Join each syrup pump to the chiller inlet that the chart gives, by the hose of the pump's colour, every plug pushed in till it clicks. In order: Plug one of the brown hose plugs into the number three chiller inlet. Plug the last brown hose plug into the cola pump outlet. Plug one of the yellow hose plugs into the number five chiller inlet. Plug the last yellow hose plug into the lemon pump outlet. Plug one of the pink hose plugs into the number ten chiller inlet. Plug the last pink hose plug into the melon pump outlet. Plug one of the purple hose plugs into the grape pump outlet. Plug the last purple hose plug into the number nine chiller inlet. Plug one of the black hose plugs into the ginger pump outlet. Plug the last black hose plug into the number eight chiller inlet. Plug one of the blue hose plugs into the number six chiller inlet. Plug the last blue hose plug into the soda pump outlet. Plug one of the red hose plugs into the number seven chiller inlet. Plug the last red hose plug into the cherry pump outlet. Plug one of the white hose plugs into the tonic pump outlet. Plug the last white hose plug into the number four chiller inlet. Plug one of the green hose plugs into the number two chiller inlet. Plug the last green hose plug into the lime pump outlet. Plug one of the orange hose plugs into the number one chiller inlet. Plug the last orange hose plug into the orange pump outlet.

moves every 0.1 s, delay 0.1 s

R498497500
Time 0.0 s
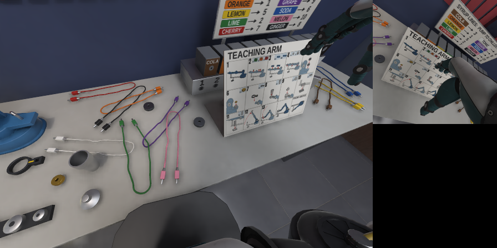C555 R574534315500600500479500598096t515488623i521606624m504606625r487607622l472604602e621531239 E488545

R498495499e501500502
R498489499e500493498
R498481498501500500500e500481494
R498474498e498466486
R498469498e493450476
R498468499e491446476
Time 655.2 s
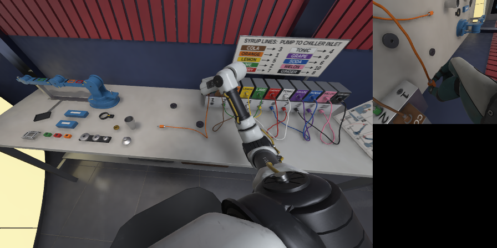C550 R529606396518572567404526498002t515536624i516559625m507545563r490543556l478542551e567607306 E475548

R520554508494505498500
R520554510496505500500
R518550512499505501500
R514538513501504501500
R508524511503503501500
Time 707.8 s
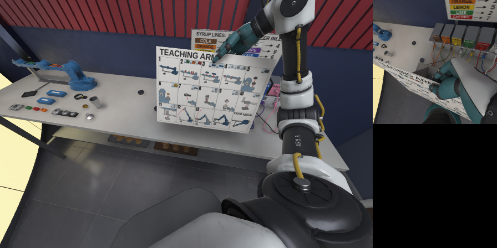C550 R524549366428562468497544590000t515539624i520552625m503552626r488551620l472549609e585573316 E475548

R490509492
R486515487499501499500t503532483i497489495l499500500
R483519485i494496498
R482522484499502499500i495494497
R483524486t504530484i497485493m501492496l501499500
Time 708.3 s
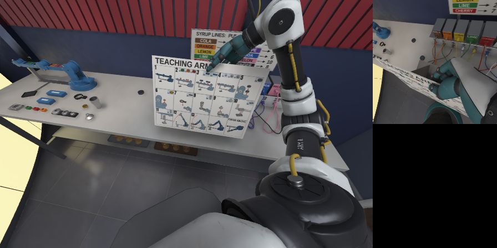C550 R518557361429562468499545590000t515541623i523554626m503553626r487551620l472549609e588575312 E475548

R485525488499501498500t503529485i497481492m501491496
R486527491499501498500
R488529494
R490530496500502499500i503476488l501499500
R493530497500502499500
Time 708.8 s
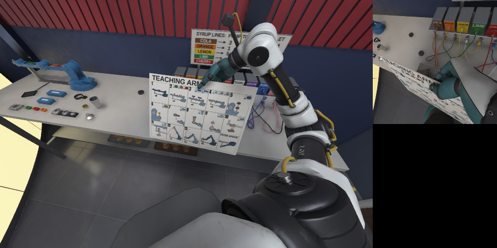C550 R511571357429564469502546589000t515541623i517554625m503553626r488551620l473548609e593579306 E475548

R494529498499501499500i501478489m501492496
R496523500499501499500i500482491
R497516501i499483492l500499499
R498509504
R499505506i500480491
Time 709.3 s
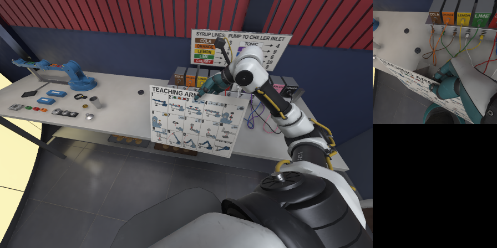C550 R510584357430564470504546589000t515540624i518553625m503552626r488551620l473548609e594585302 E475548

R499503507i502478489m502493497
R500502507500500499500i501479490
R500502507t502530485i498483492
R499502506m500491495
R499501504i497486493
